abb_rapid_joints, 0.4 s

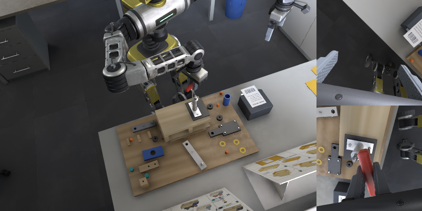R joints 106 33 -97 112 -77 86 165, 383 -91 261, 1 0 -100, -100 -4 -1, 16. L joints 134 63 -127 97 108 -90 37, 431 363 310, 1 0 -100, 17 -99 0, 110. Torso joints 440. Base. Camera 833 -533 1109, -47 27 -84, 62 78 -10
T_ROB_R: MoveAbsJ [105.9,33.2,-97.2,112.0,-77.5,86.4,165.3], vmax, fine, tool0;
T_ROB_R: g_MoveTo 15.6;
T_ROB_L: MoveAbsJ [133.8,63.2,-127.4,97.0,108.3,-90.4,37.5], vmax, fine, tool0;
T_ROB_L: g_MoveTo 110.0;
Set_torso [440.3];
Set_base [0.0,0.0,0.0];

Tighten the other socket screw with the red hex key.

T_ROB_R: MoveAbsJ [103.2,33.5,-93.2,111.8,-78.4,89.4,122.2], vmax, fine, tool0;
T_ROB_R: g_MoveTo 11.0;
